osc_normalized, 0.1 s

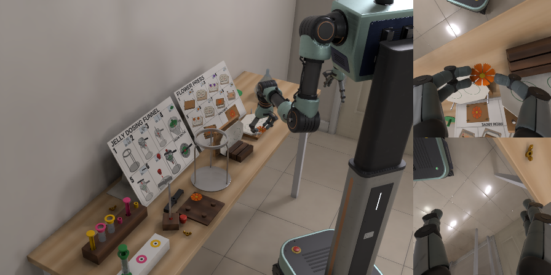R 526 -226 111, 5 -5 -100, 100 -3 5, 126, tips 0 -81 142, 12 79 144, -12 79 144. L 353 271 91, 16 -3 -99, -23 97 -7, 36, tips 0 28 130, 12 -25 131, -12 -25 131. Base. Camera -1221 1105 1229, 78 -28 -56, -33 -94 1

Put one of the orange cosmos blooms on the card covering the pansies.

[0.000, 0.000, 0.000, 0.000, 0.000, 0.000, -1.00, 0.000, 0.000, 0.000, 0.000, 0.000, 0.000, 0.000, 0.000, 0.000, 0.125, -0.043, -0.015, 0.008, 0.035, 0.065, 0.47, 0.000, 0.000, 0.000, 0.000, 0.000, 0.000, 0.000, 0.000, 0.000, 0.000, 0.000, 0.000]
